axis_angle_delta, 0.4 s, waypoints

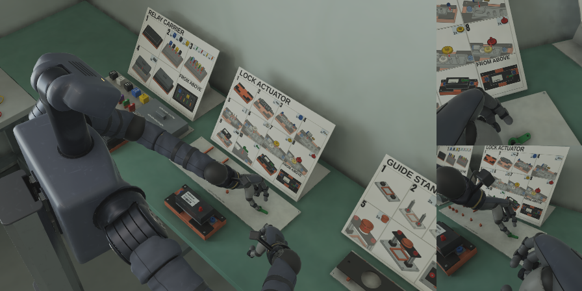R 408 -210 122, -29 51 -81, 87 50 0, 15, tips 17 26 106, 17 68 108, 6 43 74, -10 40 66, -22 39 59. L 556 -62 44, 12 -45 -89, -97 -25 -1, 17, tips 15 -25 124, 15 -70 125, 6 -44 74, -10 -40 66, -21 -39 59. Camera -113 -804 1388, 38 56 -73, 82 -57 -1

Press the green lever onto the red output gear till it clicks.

right position: 0.0 0.0 0.0; gripper: 1.5; thumb: 0.0 0.0 0.0; index: 0.0 0.0 0.0; middle: 0.0 0.0 0.0; ring: 0.0 0.0 0.0; little: 0.0 0.0 0.0
left position: -0.3 0.1 -0.6; rotation: -0.05 0.72 0.69 0.7; gripper: 1.7; thumb: 0.0 0.0 0.0; index: 0.0 0.0 0.0; middle: 0.0 0.0 0.0; little: 0.0 0.0 0.0
